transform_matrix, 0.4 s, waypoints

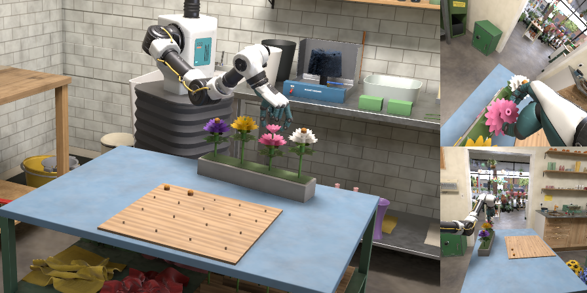R 659 -207 1119, -6 3 -100, 91 41 -4, 47, tips 15 14 125, 24 76 125, 6 76 125, -10 41 59, -21 41 54. Base. Camera 1973 -1709 1702, -68 66 -32, 68 73 6
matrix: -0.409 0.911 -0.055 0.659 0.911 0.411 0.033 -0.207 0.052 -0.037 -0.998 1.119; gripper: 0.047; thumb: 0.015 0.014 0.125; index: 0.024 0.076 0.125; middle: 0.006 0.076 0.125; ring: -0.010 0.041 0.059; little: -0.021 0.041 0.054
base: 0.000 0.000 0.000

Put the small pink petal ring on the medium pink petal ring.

matrix: -0.409 0.911 -0.053 0.659 0.911 0.411 0.032 -0.207 0.051 -0.035 -0.998 1.114; gripper: 0.033; thumb: 0.016 0.021 0.124; index: 0.024 0.074 0.125; middle: 0.007 0.073 0.124
